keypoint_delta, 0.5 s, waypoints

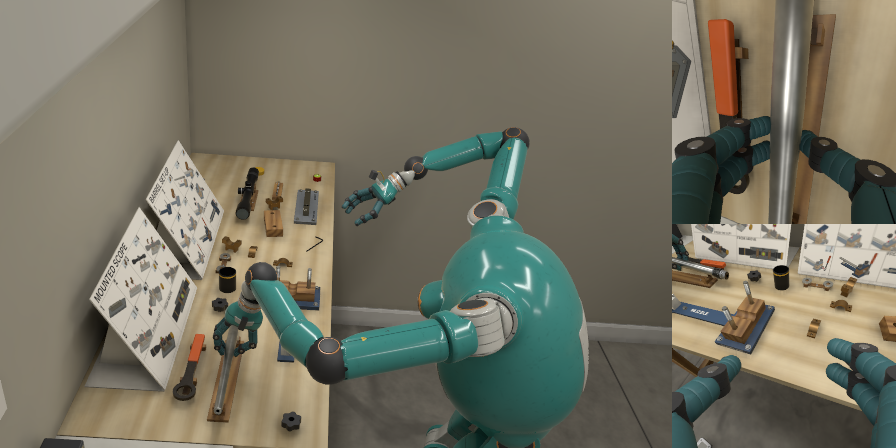R 125 986 1765, -76 58 -29, -35 1 94, 72, tips 0 -45 145, 12 44 146, -12 44 146. L -183 1118 1280, -32 95 1, 95 32 -1, 16, tips 0 18 145, 12 -16 146, -12 -14 146. Base. Camera 1186, 4 50 86, 100 -7 0

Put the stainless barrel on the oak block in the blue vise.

R501500500502500495499500504t500500500i500500500m500500500 L552441489488494518518503530t500478489i500517493m500514495 B500500500
